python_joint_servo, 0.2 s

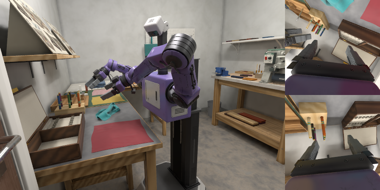R joints 167 81 42 140 -82 -76 74, 472 -240 189, 81 15 -57, -18 98 1, 94. L joints 147 36 69 141 -105 -58 134, 405 -28 180, 75 -49 -44, 37 87 -34, 94. Torso joints 576. Base. Camera 534 834 376, -37 -89 -26, -92 39 -5
right.servo_j([2.918, 1.414, 0.741, 2.441, -1.425, -1.320, 1.293])
right.gripper.move(0.094)
left.servo_j([2.571, 0.622, 1.198, 2.461, -1.833, -1.010, 2.343])
left.gripper.move(0.094)
torso.move(0.576)
base.move(0.000, 0.000, 0.000)

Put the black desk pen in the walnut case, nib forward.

right.servo_j([2.918, 1.406, 0.742, 2.439, -1.425, -1.317, 1.298])
left.servo_j([2.571, 0.624, 1.198, 2.463, -1.834, -1.010, 2.343])
base.move(0.012, 0.000, -0.073)
